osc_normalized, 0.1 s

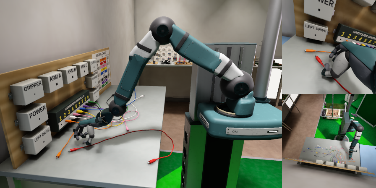R 13 -630 25, 28 -34 -90, -54 -83 15, 15, tips 17 26 106, 17 68 107, 6 43 74. Base. Camera 758 -357 491, -95 0 -31, 0 100 -1

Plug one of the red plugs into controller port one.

[0.013, 0.004, 0.000, -0.006, -0.083, -0.071, 0.70, 0.000, 0.000, 0.000, 0.000, 0.000, 0.000, 0.000, 0.000, 0.000, 0.000, 0.000, 0.000]
